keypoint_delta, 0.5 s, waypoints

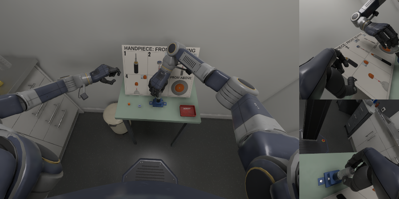R 54 575 394, 0 100 1, -69 0 -73, 19, tips 16 30 124, 21 64 126, 4 63 125, -12 58 122, -28 60 109. L -175 530 466, 62 71 34, -62 71 -34, 16, tips 17 -25 106, 17 -69 108, 6 -43 75, -10 -40 66, -22 -39 59. Base. Head 3 58. Camera 692, 0 85 52, 100 0 0

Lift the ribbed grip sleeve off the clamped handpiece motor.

R499500500496499512504499487t500495501i500505500m500504500r500504500l500504500 L500500500497503498502497501t500500500m500500499r500500499l500500500 B500500500
